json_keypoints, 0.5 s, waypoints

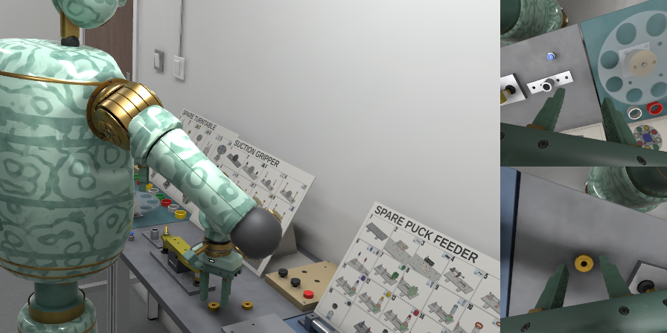R 278 -233 31, 0 0 -100, -34 94 0, 44. L 387 250 147, 0 0 -100, 63 78 0, 52. Base. Camera -519 -1181 741, 65 70 -30, 75 -66 7
{"right": {"points": [277.9, -233.0, 150.9, 288.5, -263.1, 30.8, 266.8, -202.7, 30.9]}, "left": {"points": [386.2, 250.1, 267.5, 409.1, 278.1, 147.5, 363.9, 222.4, 147.4]}, "base": [0.0, 0.0, 0.000]}

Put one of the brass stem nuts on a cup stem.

{"right": {"points": [278.0, -232.1, 135.5, 284.3, -250.0, 15.5, 271.4, -214.1, 15.5]}, "left": {"points": [386.3, 250.1, 267.4, 409.2, 278.1, 147.5, 364.0, 222.3, 147.3]}}
